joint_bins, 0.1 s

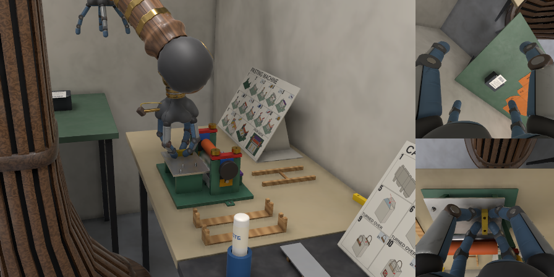R joints 64 56 -135 130 33 -84 38, 354 -140 99, 5 1 -100, 71 70 5, 31, tips 0 -26 178, 25 1 178, 2 25 178, -25 -1 178. L joints 14 93 101 130 -86 -80 -54, 204 661 383, 0 0 -100, 0 -100 0, 195, tips 0 110 179, 110 0 179, 0 -110 179, -110 0 179. Torso joints 548. Base. Camera 51 -1338 605, 30 89 -35, 95 -31 2

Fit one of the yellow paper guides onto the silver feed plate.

128 128 128 128 128 128 128 46 128 127 128 128 128 128 127 129 129 128 128 128 128 128 128 128 128 128 128 255 128 128 128 128 128 128 128 128 128 128 128 128 128 128 128 128
